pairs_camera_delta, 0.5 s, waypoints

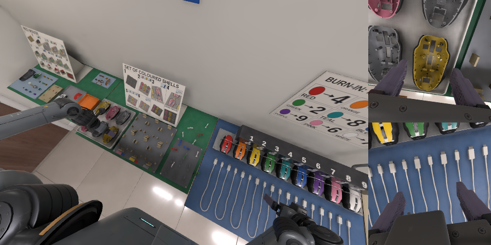R 423 362 548, 14 10 99, 91 38 -17, 94. L -483 60 776, 0 41 91, 90 39 -17, 77. Base. Head 25 66. Camera 795, 0 -41 -91

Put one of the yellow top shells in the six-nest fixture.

R: position x=+0 y=+0 z=+0 | L: position x=-5 y=+19 z=+14 rotation rx=-0.1 ry=-0.2 rz=-0.7 | base forward=+0 left=+0 turn_left=+0.0 | head pan=-0.1 tilt=+0.0
